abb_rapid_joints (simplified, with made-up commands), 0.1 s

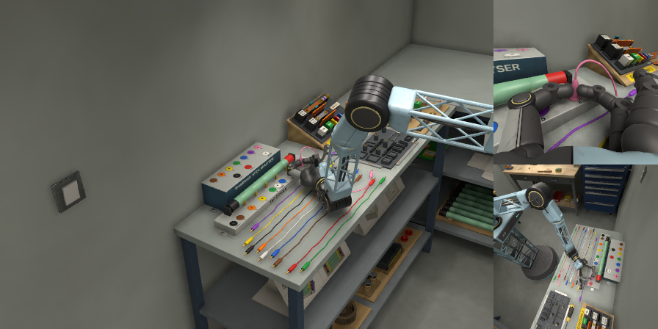R joints -13 75 -19 96 -132 69 -85, 895 -204 49, 77 -64 -3, -64 -77 0, 4, tips 0 -16 158, 30 107 170, 0 11 161, -30 107 170. Torso joints 605. Base. Camera 141 1331 1099, 46 -71 -52, -86 -51 -7
MoveAbsJ [-12.7,75.4,-18.7,95.6,-131.7,68.5,-85.2], v10, fine, tool0;
g_MoveTo 3.9;
Set_thumb [0.0,-15.8,158.1];
Set_index [30.3,106.7,169.9];
Set_middle [0.0,11.4,160.6];
Set_ring [-30.3,106.5,170.0];
Set_torso [605.4];
Set_base [0.0,0.0,0.0];

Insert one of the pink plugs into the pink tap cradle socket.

MoveAbsJ [-12.7,75.5,-18.7,95.6,-131.6,68.6,-85.2], v10, fine, tool0;
g_MoveTo 19.1;
Set_thumb [0.0,-22.0,158.7];
Set_index [30.3,124.7,156.9];
Set_middle [0.0,20.4,159.6];
Set_ring [-30.3,126.5,155.0];
Set_base [-0.1,0.0,0.0];
